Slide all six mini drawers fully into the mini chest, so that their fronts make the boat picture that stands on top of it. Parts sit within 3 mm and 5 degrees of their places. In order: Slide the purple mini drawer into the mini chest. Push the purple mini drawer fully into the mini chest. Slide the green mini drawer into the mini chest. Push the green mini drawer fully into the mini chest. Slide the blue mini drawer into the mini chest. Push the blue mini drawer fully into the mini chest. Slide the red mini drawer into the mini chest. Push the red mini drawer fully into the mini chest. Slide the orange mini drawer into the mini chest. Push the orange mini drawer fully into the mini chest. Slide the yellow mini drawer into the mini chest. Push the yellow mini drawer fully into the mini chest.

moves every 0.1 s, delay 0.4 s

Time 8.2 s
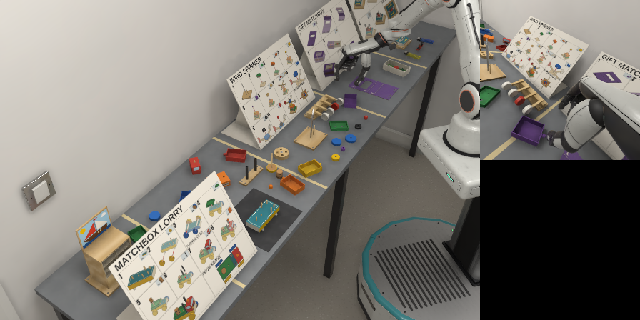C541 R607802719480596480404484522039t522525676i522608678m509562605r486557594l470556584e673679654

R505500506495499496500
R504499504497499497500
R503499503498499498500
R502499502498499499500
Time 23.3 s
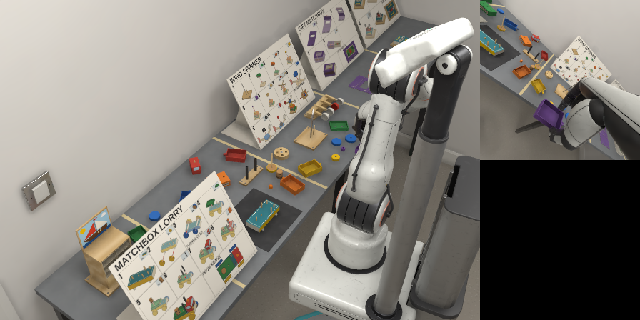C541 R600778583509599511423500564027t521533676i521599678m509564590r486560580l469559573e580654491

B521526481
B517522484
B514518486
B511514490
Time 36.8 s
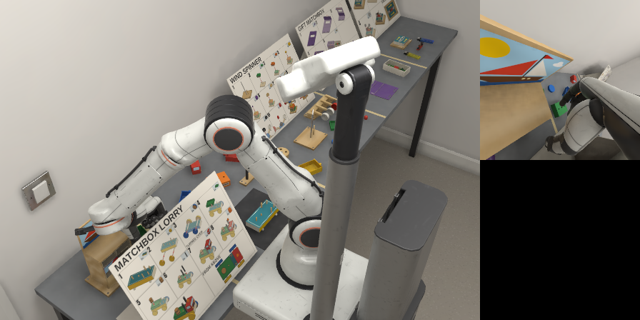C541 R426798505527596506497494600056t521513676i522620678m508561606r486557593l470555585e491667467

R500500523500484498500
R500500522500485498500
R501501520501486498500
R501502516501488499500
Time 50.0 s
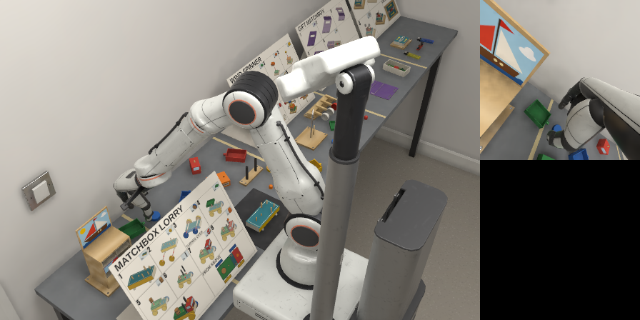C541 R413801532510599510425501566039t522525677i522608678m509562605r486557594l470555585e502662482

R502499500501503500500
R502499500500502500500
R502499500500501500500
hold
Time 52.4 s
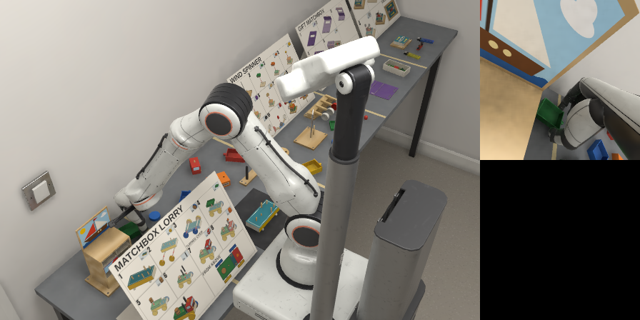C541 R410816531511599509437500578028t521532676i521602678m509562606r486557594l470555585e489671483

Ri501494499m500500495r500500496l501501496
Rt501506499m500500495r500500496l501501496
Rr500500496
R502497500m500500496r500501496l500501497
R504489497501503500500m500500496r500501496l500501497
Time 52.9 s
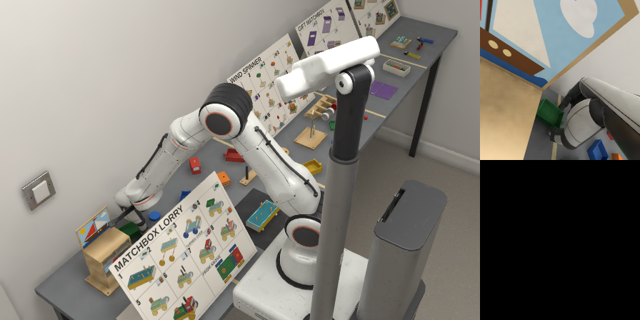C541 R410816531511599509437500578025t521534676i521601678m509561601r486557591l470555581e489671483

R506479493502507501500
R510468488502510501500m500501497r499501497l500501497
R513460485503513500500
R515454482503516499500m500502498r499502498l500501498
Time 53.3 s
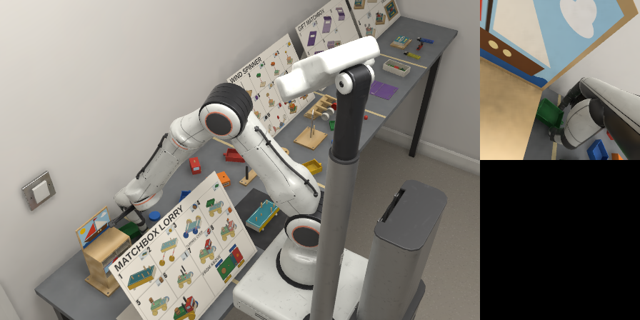C541 R410816531511599509437500578025t522534676i522600678m509561596r486557586l470557577e489670483

R516454478501517499500
R514456475500516499500
R513458473499515498500m500500499r500502499
R509464470497514497500
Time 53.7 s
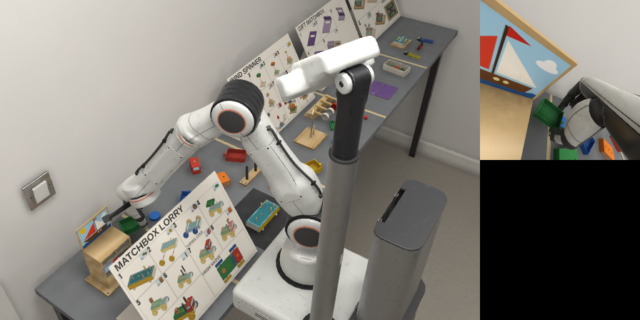C541 R414803527510599511449495586026t522534676i522600678m509562592r486558582l470558574e497664477

R504472466496513497500
R497479460496513497500
R491485455496512497500
R485491452495512497500
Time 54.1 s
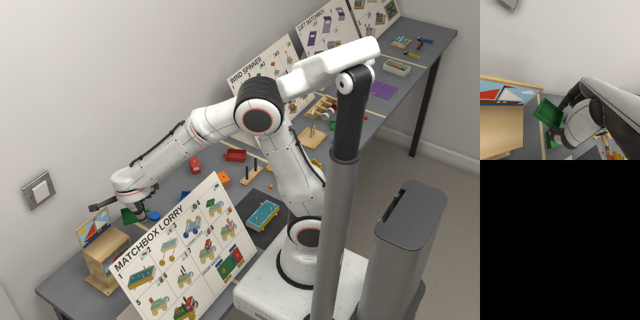C541 R420784516512599510471493595026t522534676i522600678m509563591r486560581l469559573e508659471

R481495451495511498500
R478498451494511498500
R478501452494511498500
R478504453495510498500
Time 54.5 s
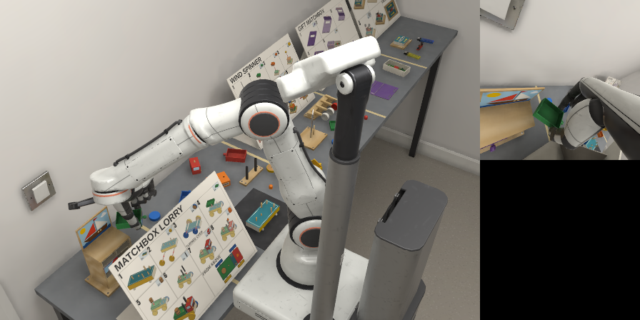C541 R420774499515599504490498599026t522534676i522600678m509563590r486561581l469559573e508659466

R479508455495510498500
R483513462495511498500
R487519469496511498500
R493525479497511497500
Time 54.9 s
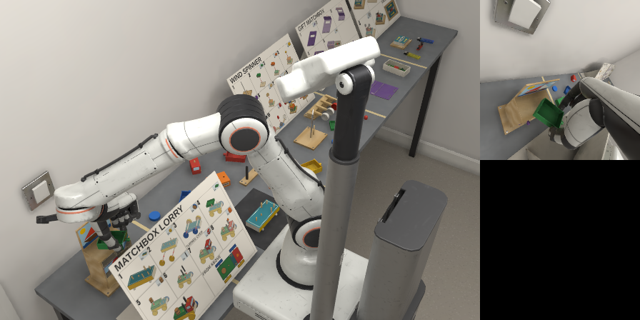C541 R411773478518598495507504600026t522534676i522600678m509563590r486561581l469559573e496665461

R497530486498512496500
R503529494499511495500
R508526499500510495500
R512519503501509496500
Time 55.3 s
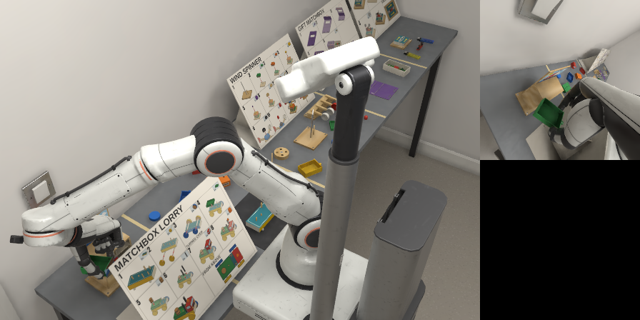C541 R404778460520597488523507597026t522534676i522600678m509563590r486561581l469559573e483674455

R513514504501508497500
R512508505501506498500
R510505505502504498500
R507502504
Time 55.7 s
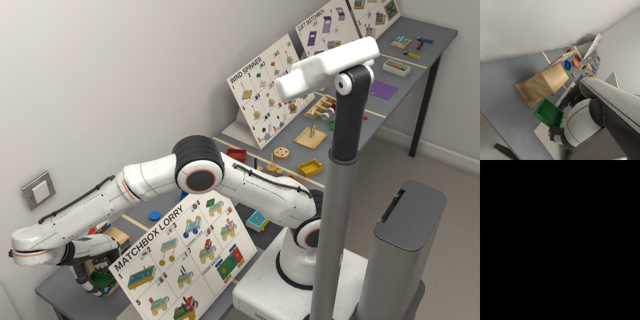C541 R405790456525596484540505592026t522534676i522600678m509563590r486561581l469559573e473684454

R504500502500501499500
R503499501
hold
hold
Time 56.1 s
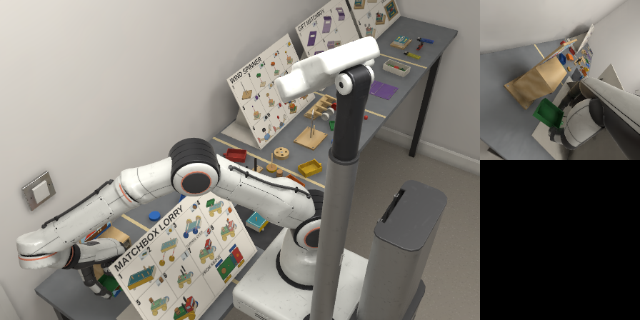C541 R409795458527595484549501587026t522534676i522600678m509563590r486561581l469559573e471686454

hold
R500502499498499499500
R500505500496499498500
R505508505496499498500
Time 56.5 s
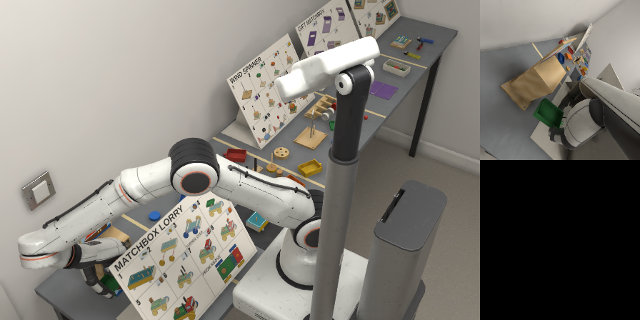C541 R410795459527595484549500587026t522534676i522600678m509563590r486561581l469559573e471686455

R510508512498500498500
R513505516
R513502516501501499500
R511499513502501500500
R509498510503501500500
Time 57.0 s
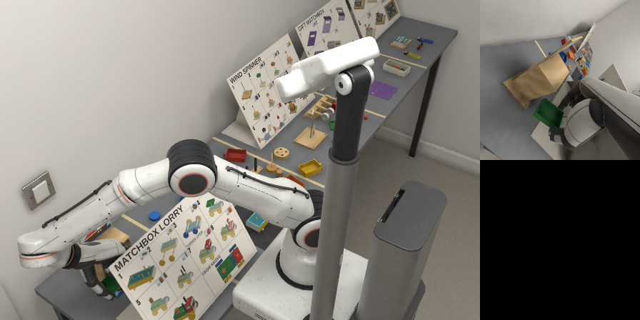C541 R411798459530593481548502587026t522534676i522600678m509563590r486561581l469559573e470687456

R506498507502501500500
R503498504
R502499502501500500500
R502499500
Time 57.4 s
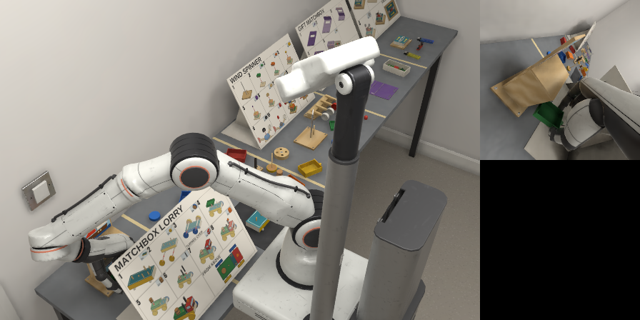C541 R415799466531593481549501587026t522534676i522600678m509563590r486561581l469559573e471685458

hold
hold
hold
R500500502502500502500
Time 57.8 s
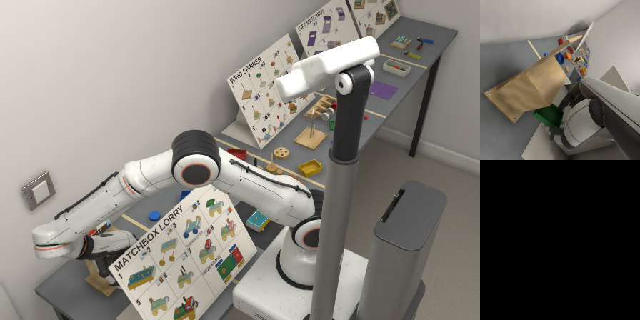C541 R416799468531593482550500586026t522534676i522600678m509563590r486561581l469559573e472684459

R498501503503500504500
R497500503
R497499504
R499497505500500501500
R501496505
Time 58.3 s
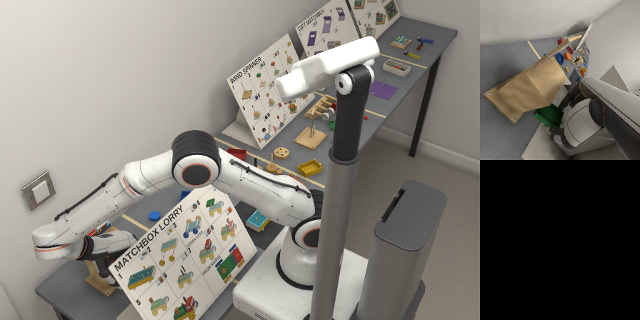C541 R416799468530594484550499587026t522534676i522600678m509563590r486561581l469559573e472684459

R501498503502501504500
R500503500505503507500
R498505499507505509500
R496505500507506510500
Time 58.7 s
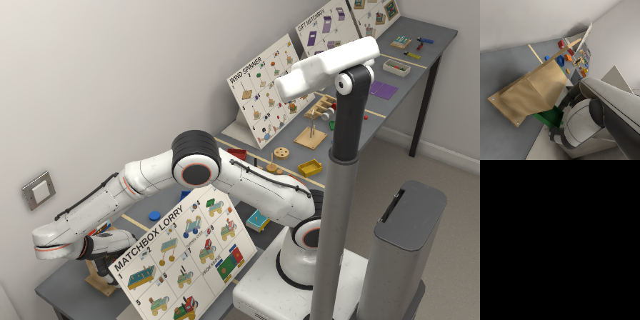C541 R414800470527595485550499587026t522534676i522600678m509563590r486561581l469559573e472684459

R498502500
R500500500501501502500
hold
hold
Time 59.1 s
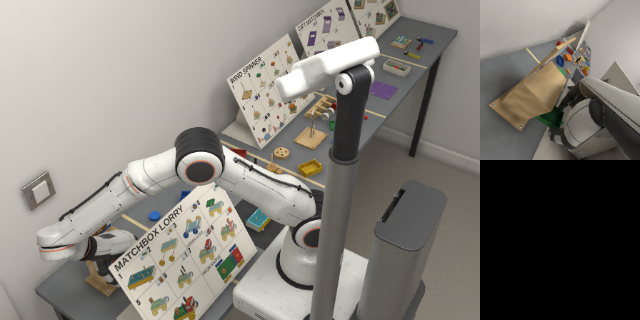C541 R413801470518598490554499584026t521534676i522600678m509563590r486561581l469559573e474682458

R498500502502501504500t501505500i500496500
R494500505505502507500t500502500i500499500
R494499505507502509500t500499500i500501500
R494499505507501510500t500498500
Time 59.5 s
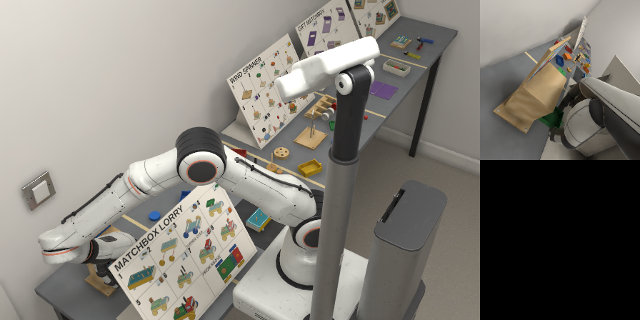C541 R412802471512599493556499583026t522534676i522600678m509563590r486561581l469559573e475681458

R496498504504500506500t500498500i500502500
R498498503500500500500t500498500i500502500
R502499500495500494500t500493500i500506500m500499502r500499502l500499502
R508500496491499490500i500505500m500499508r500497505l500498505
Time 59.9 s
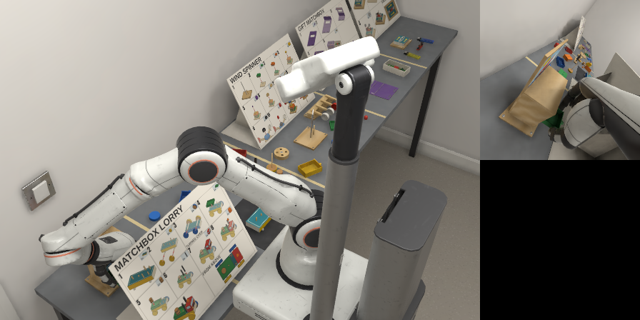C541 R409802472504600499558499581027t522533677i522601678m509563590r486561581l469559573e476680457

R512499491489500491500m500500508r500499504
R512500486488500492500m500500509r500496506l501498508
R504502482489500491500t500499500i500501500m500500508r500497505
R495503479491500490500r500497505l501499505
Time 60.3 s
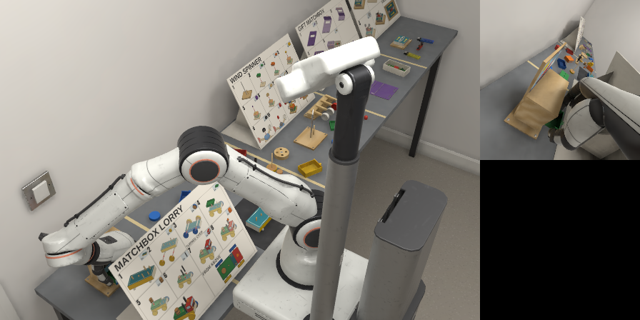C541 R408802473502600499558499581032t521530677i522604678m509563590r486561581l469558573e476680457

R490503481498500494500r500500503l501500503
R490502487504499499500m500500501r500500502
R491499497505500506500r500501502
R491496506503501513500m500500501r500501502
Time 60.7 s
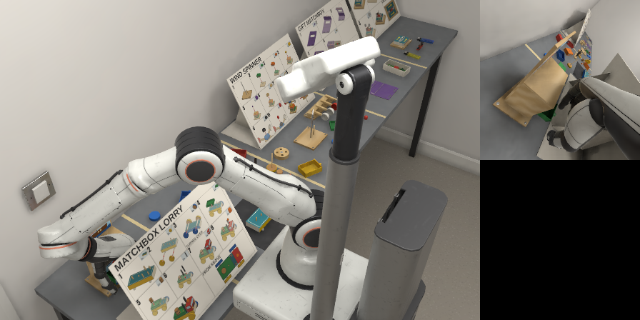C541 R412802467517597483558504581038t522525677i522608678m509562602r486556588l469555582e473683459

R492494511503501516500
R494494510503501515500
R496495507503500515500
R498495506502500516500r500500501
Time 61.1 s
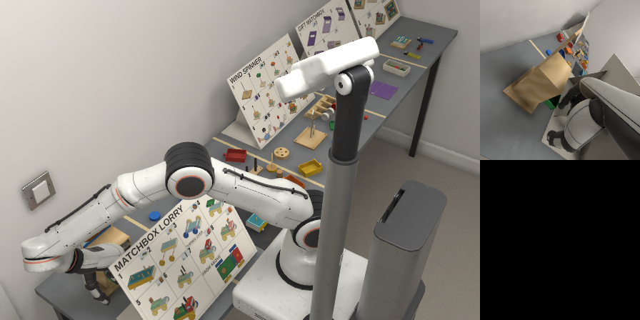C541 R408803461520597485558501581039t522525677i522609678m509562605r486556592l470555584e469689456

R501494505499500516500
R503494505497500514500
R503496504498500509500
hold
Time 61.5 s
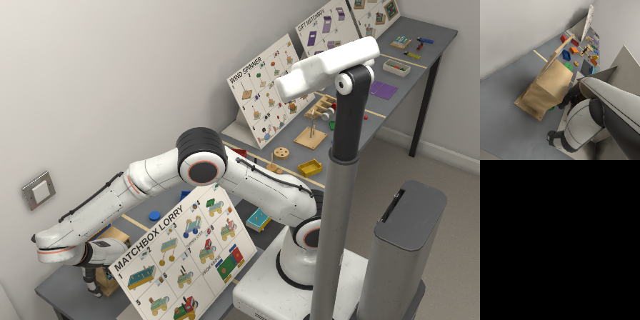C541 R403802465497599489557511581039t522525677i522609678m509562606r486557593l470555585e477679457

hold
R507497506499499498500
R515497513497499495500
R523499518496499493500
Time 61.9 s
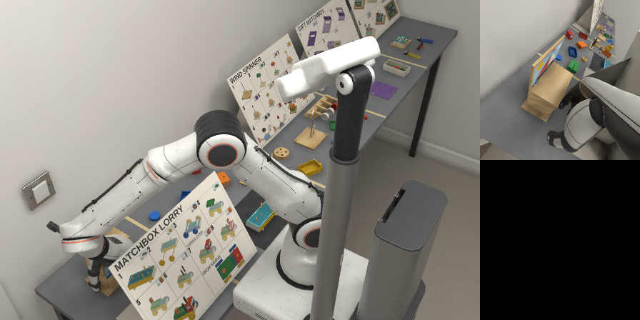C541 R402801467477596486554525580039t522525677i521608678m509562606r486557594l470555585e486671459

R527502520496497493500
R529502524496494493500
R530502530497490493500
R527502536499486495500
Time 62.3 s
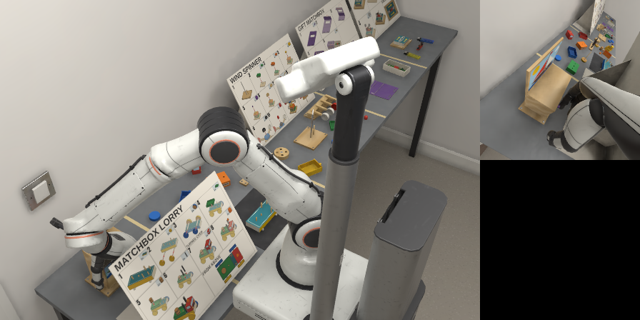C541 R405800469480597483554525580039t522525677i522608678m509562606r486557594l470555585e488670461

R523502539501484497500
R517500537502483499500
R514500534503483500500
R511499533504483501500
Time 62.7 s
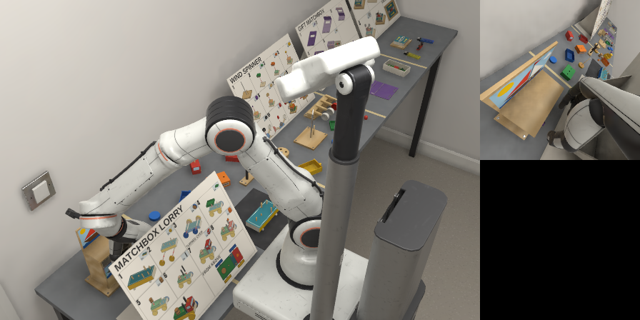C541 R417801480492597476549524583039t522525677i522609678m509562606r486557594l470555585e492667466

R508499534505483502500
R506500533505483502500
R505500533504483502500
R504500534504483502500
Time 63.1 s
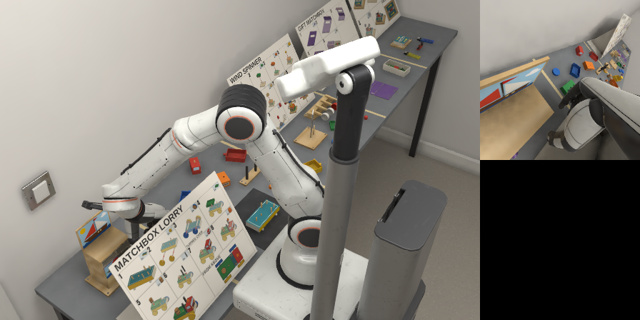C541 R425802496500597476527523593039t522525677i522609678m509562606r486557594l470555585e498663471

R503500533504483503500
R503501532505483503500
R503500533505483503500
R504500532504483502500
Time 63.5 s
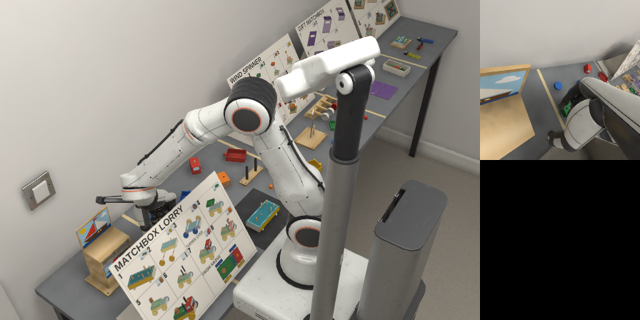C541 R428803511504598481501519598039t522525677i522609678m509562606r486557594l470555585e503661475

R505500532504483502500
R505500531504483503500
R505500531504483503500
R506499530504483502500
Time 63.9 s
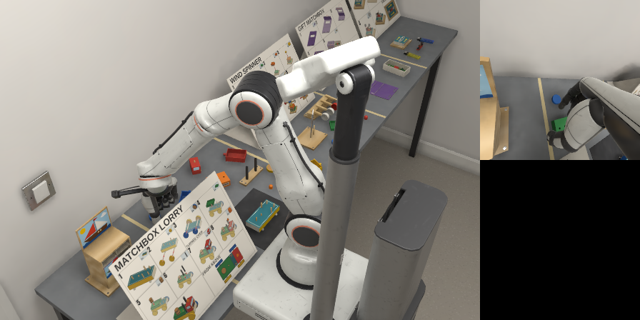C541 R428803525505599486474515596039t522525677i522609678m509562606r486557594l470555585e506660479

R507499530504483502500
R507499530504483503500
R507498529504483503500
R508497529504483502500
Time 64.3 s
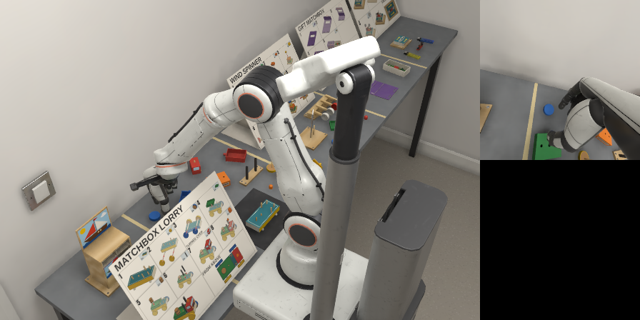C541 R430804539505600492450510586039t522525677i522609678m509562606r486557594l470555585e508660485

R509497527504483502500
R510497526504483502500
R511497526504483502500
R512497524503484503500
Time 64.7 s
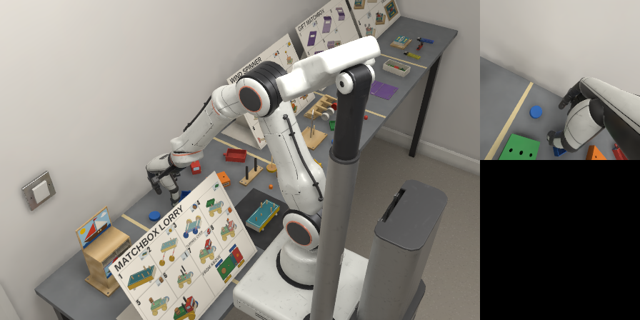C541 R432805552504600498428504569039t522525677i522609678m509562606r486557594l470555585e510662491

R513498522503484503500
R514498518504484502500
R515498514504484502500
R516497509503486502500
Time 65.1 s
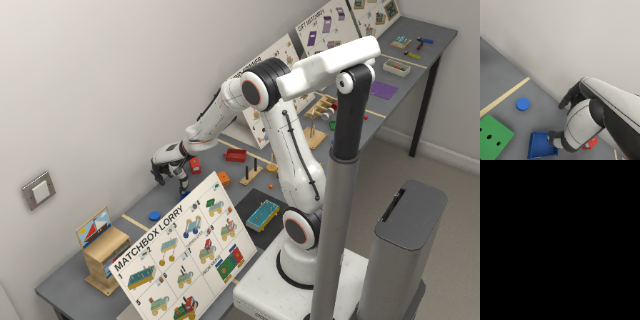C541 R436805564501600504412499548039t522525677i522609678m509562606r486557594l470555585e512663499

R516496504502487501500
R514495499502488500500
R512495496502490500500
R511495494502492500500
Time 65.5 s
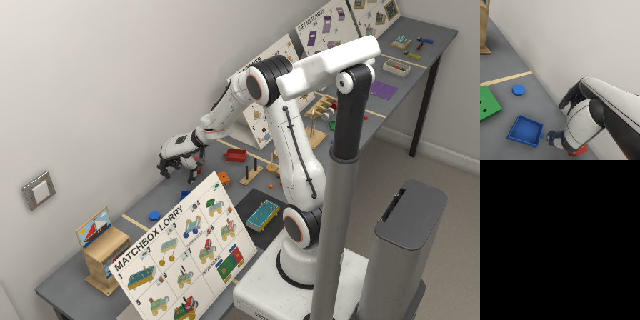C541 R441804573496599509403494524039t522525677i522609678m509562606r486557594l470555585e515666505

R509495493502494500500
R507496494501495500500
R505497495500497500500
R503499497500498500500
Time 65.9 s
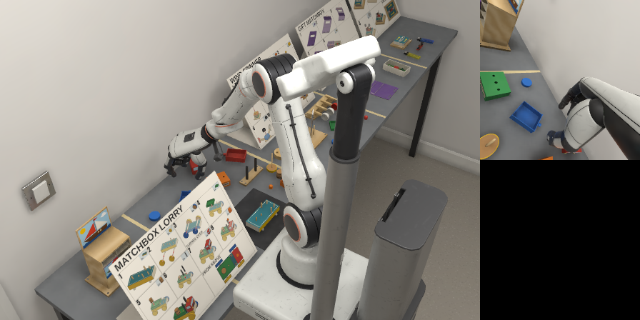C541 R447802574493599512400492506039t522525677i522609678m509562606r486557594l470555585e518665507

hold
hold
hold
hold
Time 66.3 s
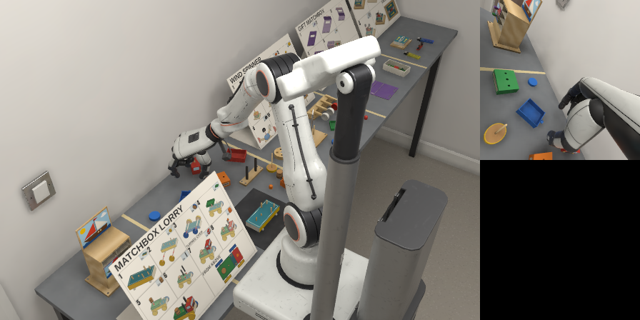C541 R450801572491599514400491498039t522525677i522609678m509562606r486557594l470555585e520664506

hold
R500499498
hold
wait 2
R499506493
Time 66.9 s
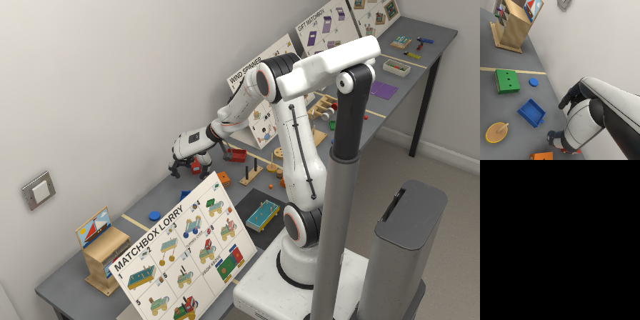C541 R450801571491599513400492497039t522525677i522609678m509562606r486557594l470555585e520664506

R497513486
R496519482500501500500
R496521484
R498521490
R500519496t500502500i500498500
